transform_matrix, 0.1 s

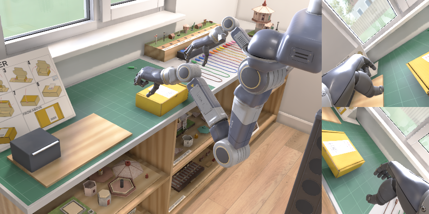R 580 -257 903, 9 5 -99, 88 47 10, 61, tips 15 9 125, 21 84 126, 4 85 126, -13 85 122, -27 88 109. L 555 153 922, 47 6 -88, -88 -11 -47, 34, tips 15 -13 125, 15 -80 125, 6 -44 75, -10 -40 66, -21 -39 60. Base. Camera -250 1116 1572, 51 -70 -50, -78 -62 6
right matrix: -0.475 0.875 0.090 0.580 0.880 0.473 0.047 -0.257 -0.001 0.102 -0.995 0.903; gripper: 0.061; thumb: 0.015 0.009 0.125; index: 0.021 0.084 0.126; middle: 0.004 0.085 0.126; ring: -0.013 0.085 0.122; little: -0.027 0.088 0.109
left matrix: 0.128 -0.875 0.466 0.555 -0.992 -0.112 0.062 0.153 -0.001 -0.470 -0.883 0.922; gripper: 0.034; thumb: 0.015 -0.013 0.125; index: 0.015 -0.080 0.125; middle: 0.006 -0.044 0.075; ring: -0.010 -0.040 0.066; little: -0.021 -0.039 0.060
base: 0.000 0.000 0.000

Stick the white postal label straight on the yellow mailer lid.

done
